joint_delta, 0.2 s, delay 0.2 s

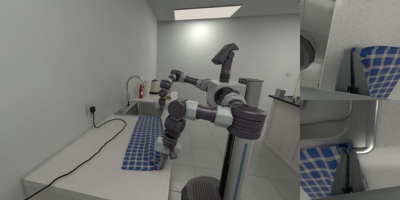R joints 108 20 -111 104 -69 6 74, 519 -90 923, 11 3 -99, -98 -15 -11, 2. L joints 110 84 -107 107 -82 -5 26, 423 514 922, 22 6 -97, 97 5 23, 2. Torso joints 692. Camera 367 1038 1387, 20 -94 -26, -98 -21 1

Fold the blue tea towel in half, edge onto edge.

R501507504524497495516498 L502607518573579483460502
